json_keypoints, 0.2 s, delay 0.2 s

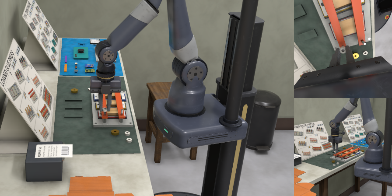R 388 -23 75, -1 0 -100, -97 24 1, 18. Base. Camera 871 1489 900, -36 -82 -44, -93 36 7
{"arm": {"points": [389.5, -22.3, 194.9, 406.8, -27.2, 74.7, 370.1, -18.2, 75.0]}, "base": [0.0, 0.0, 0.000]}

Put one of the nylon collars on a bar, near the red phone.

{"arm": {"points": [389.6, -22.3, 187.8, 403.3, -26.4, 67.7, 373.8, -19.1, 67.9]}, "base": [0.0, 0.1, 0.000]}
